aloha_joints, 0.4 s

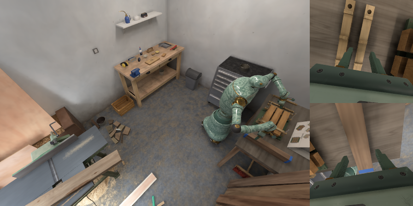R joints 88 74 -72 126 130 -119 -88, 407 -331 930, 0 0 -100, -1 -100 0, 75. L joints 94 75 -95 124 86 -79 -104, 484 341 861, 37 0 -93, -1 -100 0, 46. Torso joints 246. Base. Camera 156 -1453 2236, -51 41 -75, 69 72 -8
[1.641, 1.317, -1.665, 2.156, 1.496, -1.371, -1.820, 0.42, 1.541, 1.294, -1.254, 2.192, 2.276, -2.075, -1.540, 0.68, 0.246, 0.000, 0.000, 0.000]

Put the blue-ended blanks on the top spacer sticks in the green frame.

[1.587, 1.303, -1.681, 2.138, 1.417, -1.311, -1.819, 0.42, 1.542, 1.294, -1.254, 2.192, 2.277, -2.075, -1.540, 0.68, 0.246, 0.000, 0.000, 0.000]
